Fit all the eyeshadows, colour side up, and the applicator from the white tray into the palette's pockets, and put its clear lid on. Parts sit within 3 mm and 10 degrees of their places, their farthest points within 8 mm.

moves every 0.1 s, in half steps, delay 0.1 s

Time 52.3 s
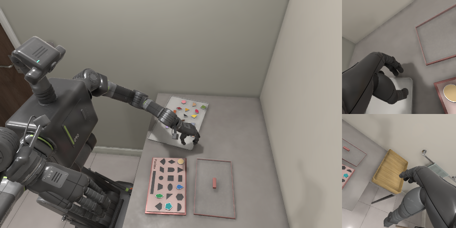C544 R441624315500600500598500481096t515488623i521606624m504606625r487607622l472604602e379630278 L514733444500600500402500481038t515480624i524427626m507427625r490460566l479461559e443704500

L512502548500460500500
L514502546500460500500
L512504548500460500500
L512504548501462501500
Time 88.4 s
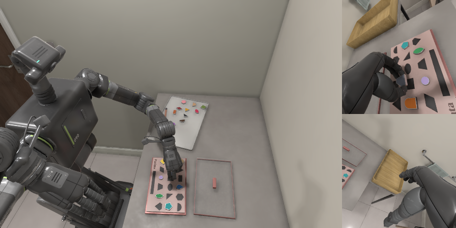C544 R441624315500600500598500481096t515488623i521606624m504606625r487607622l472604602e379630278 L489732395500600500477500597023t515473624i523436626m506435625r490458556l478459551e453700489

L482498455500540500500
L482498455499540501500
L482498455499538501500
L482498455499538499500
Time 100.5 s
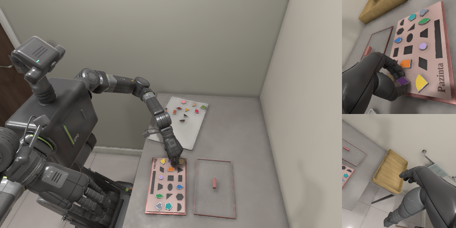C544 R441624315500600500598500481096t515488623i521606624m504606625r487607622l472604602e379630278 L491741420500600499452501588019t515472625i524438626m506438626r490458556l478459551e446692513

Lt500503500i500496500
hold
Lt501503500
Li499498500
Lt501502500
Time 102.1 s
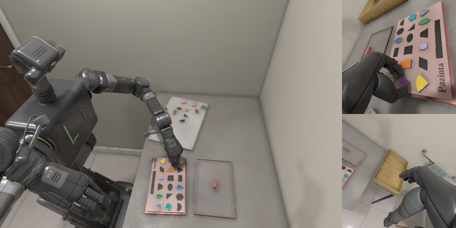C544 R441624315500600500598500481096t515488623i521606624m504606625r487607622l472604602e379630278 L491741420500600499452501588025t515475624i524434626m506435626r490458556l478459551e446692513

L500488503501492501500m500497499
L503476506501482501500m500498500
L506466520500472500500i500498500r500500503l500500502
L508464541500464500500r500501503l500501503
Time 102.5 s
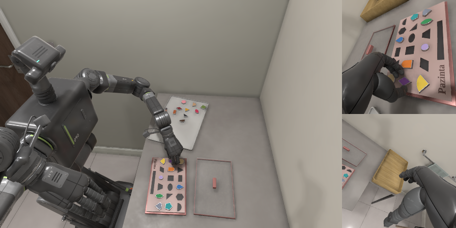C544 R441624315500600500598500481096t515488623i521606624m504606625r487607622l472604602e379630278 L491739421500600500449500586025t515474624i524433626m506433625r490458556l478459551e446692513

L514472561500460500500i500499500r500501507l501502506e481482537
L516482570500458500500e477480541
L517490575500460500500l500500503
L517494575500460500500r500500502l500500502
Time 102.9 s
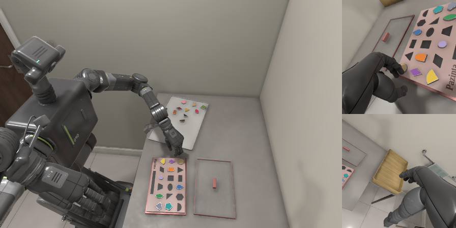C544 R441624315500600500598500481096t515488623i521606624m504606625r487607622l472604602e379630278 L493733429500600500429500570027t515474624i524432626m506433625r490459561l478460556e442689519

L518498576500460500500r500500502l500500502
L518498576500460500500r500500502
L517498575503460500500r500500502
L518500573503460500500
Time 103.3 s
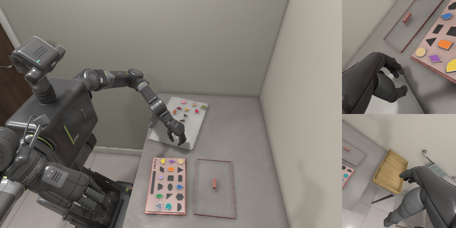C544 R441624315500600500598500481096t515488623i521606624m504606625r487607622l472604602e379630278 L497732447500600499410500544027t515474624i524432626m506433625r490459565l478461559e436686527

L518500573500460500500
L518500576500458500500
L517498575500458500500
L517500575500460500500
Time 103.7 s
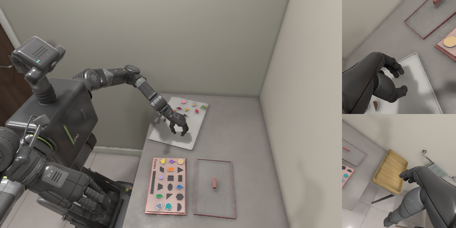C544 R441624315500600500598500481096t515488623i521606624m504606625r487607622l472604602e379630278 L500732462500600500401500516027t515474624i524432626m506433625r490459566l478461559e431683532

L517500575500460500500
L518500573503460500500e492480514
L518500573501460501500e495482511
L520498575500460500500
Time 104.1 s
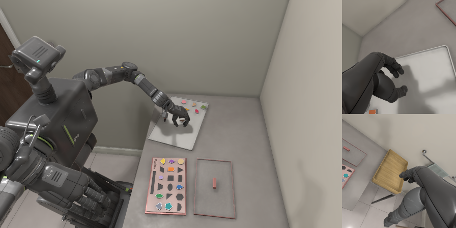C544 R441624316500600500598500481096t515488623i521606624m504606625r487607622l472604602e379630278 L504732477500600500401500487027t515474624i524432626m506433625r490459566l478461559e428679535

L517502575500460500500
L517504575503460500500
L517508572503460500500
L517512569500460500500
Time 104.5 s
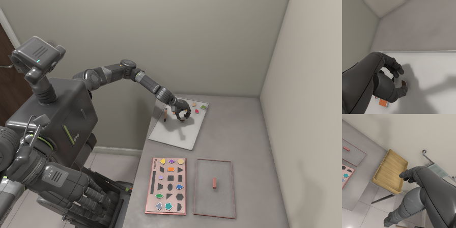C544 R441624316500600500598500481096t515488623i521606624m504606625r487607622l472604602e379630278 L507733493500600500408500460027t515474624i524432626m506433625r490459566l478461559e427677537

L515524559500460500500
L512532545500462500500
L506530525500466500500
L503520508501474499500
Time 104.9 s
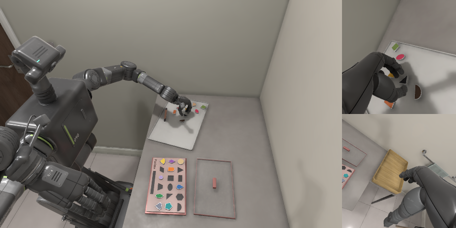C544 R441624316500600500598500481096t515488623i521606624m504606625r487607622l472604602e379630278 L510737505500600500423500436027t515474624i524432626m506433625r490459566l478461559e427680536

L500510500503486500500
hold
hold
hold
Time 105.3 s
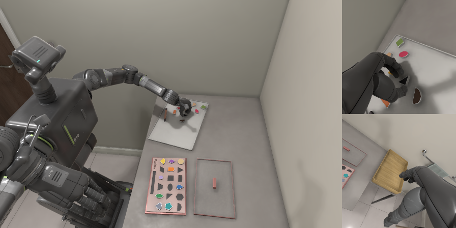C544 R441624316500600500598500481096t515488623i521606624m504606625r487607622l472604602e379630278 L511740506500600501432501427027t515474624i524432626m506433625r490459566l478461559e429683533

hold
hold
L500498497
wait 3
L501506501
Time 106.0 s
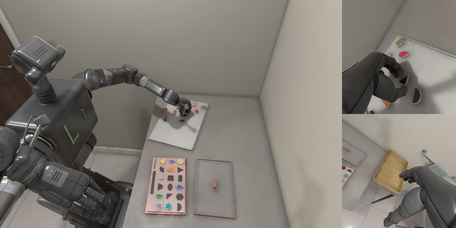C544 R441624316500600500598500481096t515488623i521606624m504606625r487607622l472604602e379630278 L511740506500600501431501427027t515474624i524432626m506433625r490459566l478461559e429683533

L501514501
L501518501
L500516500
L500510500
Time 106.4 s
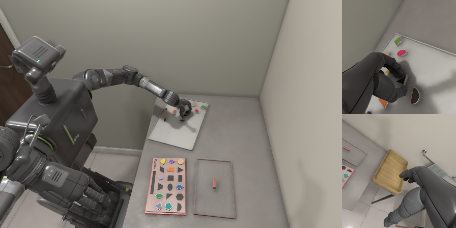C544 R441624316500600500598500481096t515488623i521606624m504606625r487607622l472604602e379630278 L511743506500600501431501427027t515474624i524432626m506433625r490459566l478461559e429684532

hold
hold
Lt500496501i500506500m500505500
hold
Li500507500m500505500
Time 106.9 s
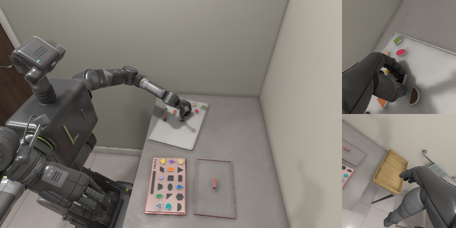C544 R441624316500600500598500481096t515488623i521606624m504606625r487607622l472604602e379630278 L511744506500600501431501427025t515473624i524432626m506433625r490459566l478461559e429685532

Lt500494500i500507500m500505500
Lt500493500i500507500m500505500
Lt500498499i500503499m500506499
Lt500493498i499503499m500502499r500500499
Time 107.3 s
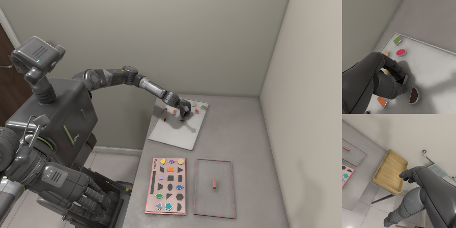C544 R441624315500600500598500481096t515488623i521606624m504606625r487607622l472604602e379630278 L511744506500600501431501427016t515471626i524441627m506439626r490459566l478461559e429685532

Li499503498r500500497l501500498
hold
Li500502499r500500497l501500497
Lt501493498r500500497
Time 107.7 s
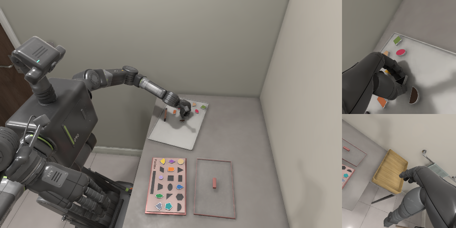C544 R441624315500600500598500481096t515488623i521606624m504606625r487607622l472604602e379630278 L511744506500600501431501427016t515471625i524441625m506440626r490460563l479461557e429685532

hold
hold
L501492501
L500480500
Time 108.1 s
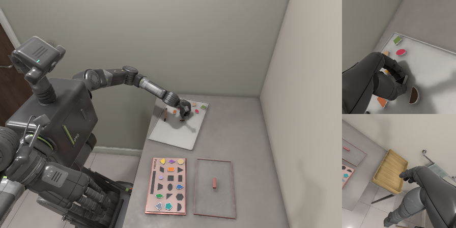C544 R441624316500600500598500481096t515488623i521606624m504606625r487607622l472604602e379630278 L511744506500600501431501427015t515470625i524441626m506439626r490460561l479461556e429685532

L500464492499508499500
L497452480499516499500
L492452451500528500500e503478508
L486462422500534500500e508490500
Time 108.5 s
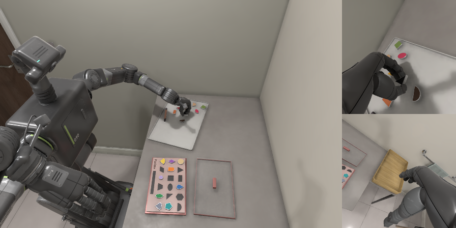C544 R441624316500600500598500481096t515488623i521606624m504606625r487607622l472604602e379630278 L510738504500600500428501431015t515470625i524440626m506439626r490460561l479461556e428682534

L481478399499538501500
L479490389499538501500
L479494386500538500500
L479498383500540500500
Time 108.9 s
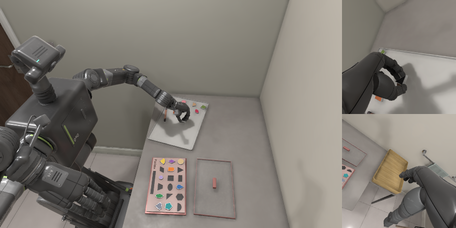C544 R441624316500600500598500481096t515488623i521606624m504606625r487607622l472604602e379630278 L506732483500600500411500454015t515470625i524440626m506439626r490460561l479461556e431683532

L478500384500540500500
L478498382500538500500i499503499m500503498r500499499l500499499e533530457
L478500384499538501500
L478498384499538501500
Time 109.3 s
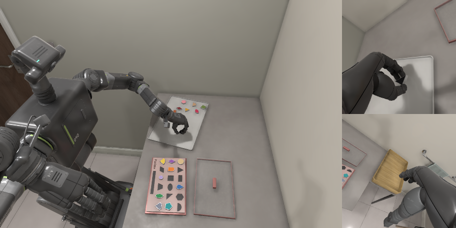C544 R441624316500600500598500481096t515488623i521606624m504606625r487607622l472604602e379630278 L502732462500600501403501477015t515470625i524440626m506439626r490459561l479460556e437690524

L479500386499538501500
L479500386499538499500
L478498384499538499500
L478498384500538500500e535516434
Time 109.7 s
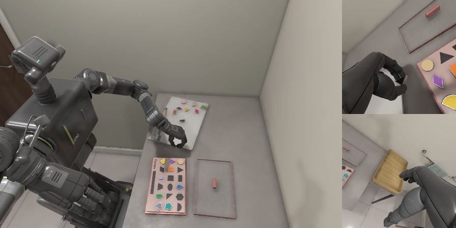C544 R441624315500600500598500481096t515488623i521606624m504606625r487607622l472604602e379630278 L498732435500600500400500507015t515470625i524441626m506439625r490459560l479460555e443696512

L478498384499538501500e535510431
L478500384499540501500e533510429
L478500387499538499500e528510427
L478498387499538499500
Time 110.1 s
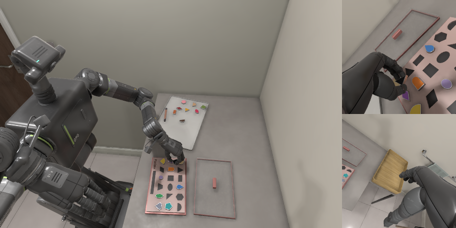C544 R441624315500600500598500481096t515488623i521606624m504606625r487607622l472604602e379630278 L493733411500600501406500534015t515470625i524441626m506439625r490459560l479460555e451699497

L478498387497538500500
L479502389499538501500
L481506399500538500500
L481510413499538499500
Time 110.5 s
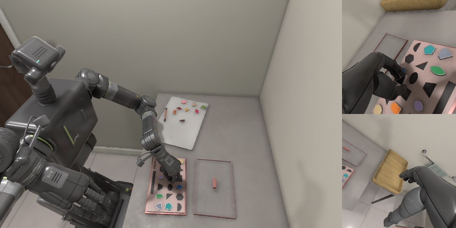C544 R441624315500600500598500481096t515488623i521606624m504606625r487607622l472604602e379630278 L489733387500600501419499558015t515470625i524441626m506439625r490459560l479460555e456700481

L486520437497530500500
L492526459497524500500
L497522483
L497514497e501498499
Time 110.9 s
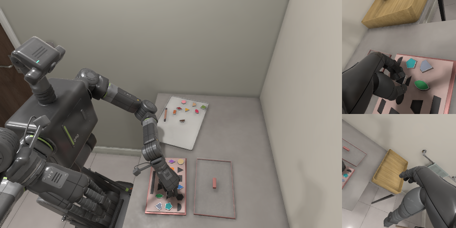C544 R441624315500600500598500481096t515488623i521606624m504606625r487607622l472604602e379630278 L487737375500600500432500574015t515470625i524441626m506439625r490459560l479460555e457700471

L499506501500500500500e501498501
hold
hold
hold
hold
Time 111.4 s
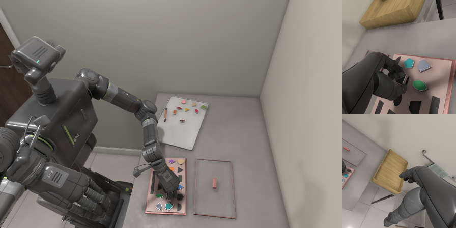C544 R441624315500600500598500481096t515488623i521606624m504606625r487607622l472604602e379630278 L486739375500600500433500574015t515470625i524441626m506439625r490459560l479460555e457700471

hold
L500498506
hold
L499498504
hold
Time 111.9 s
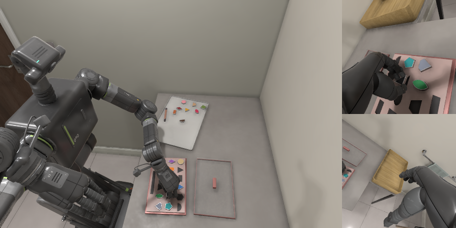C544 R441624315500600500598500481096t515488623i521606624m504606625r487607622l472604602e379630278 L487739375500600500433500574015t515470625i524441626m506439625r490459560l479460555e457700471

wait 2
L500502500500494500500
L500506500499490499500
L499508499499492499500
L499506501500496500500t501495499i500502499m500502499
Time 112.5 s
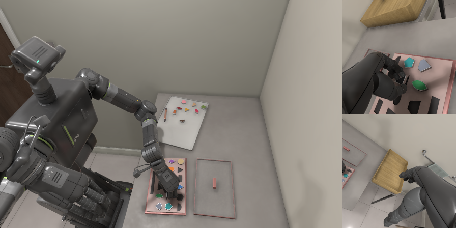C544 R441624315500600500598500481096t515488623i521606624m504606625r487607622l472604602e379630278 L486740375500600500430500572015t515470625i524441626m506439625r490459560l479460555e457700470

L499504501t500498500i500501500m500501500
Lt500501500i500499500m500499500
Lt500501500i500499500m500499500
Lt500502500i500498500m500498500
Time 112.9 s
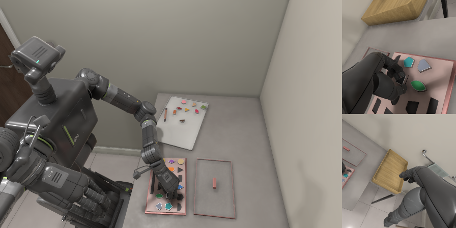C544 R441624315500600500598500481096t515488623i521606624m504606625r487607622l472604602e379630278 L486741375500600500429500570016t515471625i524440626m507439625r490459560l479460555e456701470

Lt500503500i500497500m500497500
Lt500504500
hold
Lt500503500
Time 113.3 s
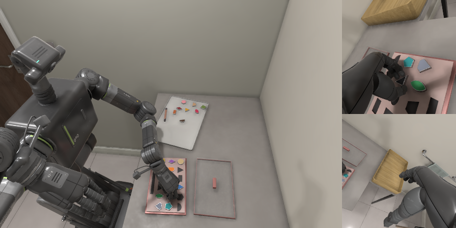C544 R441624315500600500598500481096t515488623i521606624m504606625r487607622l472604602e379630278 L486741375500600500429500570022t515473625i524437626m507436625r490459560l479460555e456701470

hold
Lt501502500
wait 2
L500488503500504500500
L500476506500508500500
L505464521500510500500t500498500i500497500r500500502l500500501
